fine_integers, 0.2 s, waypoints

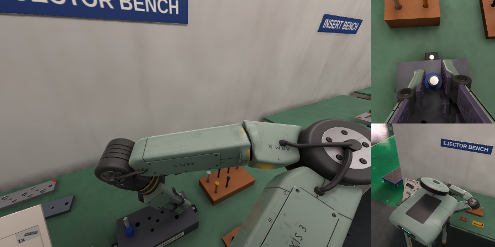R 492 -77 80, 5 -50 -86, -99 -11 0, 19. Base. Camera 243 -25 496, 84 -24 -49, -27 -96 0
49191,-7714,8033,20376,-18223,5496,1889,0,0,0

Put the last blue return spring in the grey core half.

49282,-7753,7443,20100,-18607,5419,3306,-22,1,1
